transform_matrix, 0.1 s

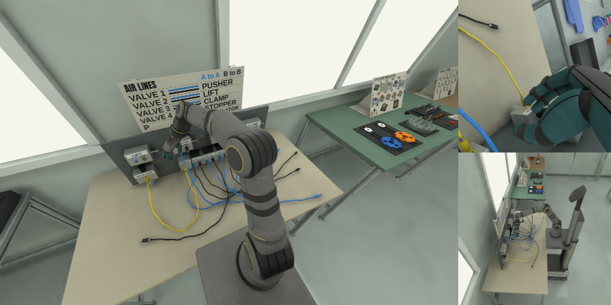R 519 161 281, 32 -5 -95, -28 95 -14, 24, tips 13 22 104, 20 58 106, 6 58 105. Base. Camera 14 127 759, 64 -28 -72, -40 -92 0
matrix: -0.906 -0.275 0.320 0.519 -0.306 0.951 -0.050 0.161 -0.291 -0.144 -0.946 0.281; gripper: 0.024; thumb: 0.013 0.022 0.104; index: 0.020 0.058 0.106; middle: 0.006 0.058 0.105
base: 0.000 0.000 0.000

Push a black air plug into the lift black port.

matrix: -0.828 -0.487 0.277 0.478 -0.480 0.872 0.097 0.174 -0.289 -0.053 -0.956 0.285; gripper: 0.023; middle: 0.005 0.058 0.105
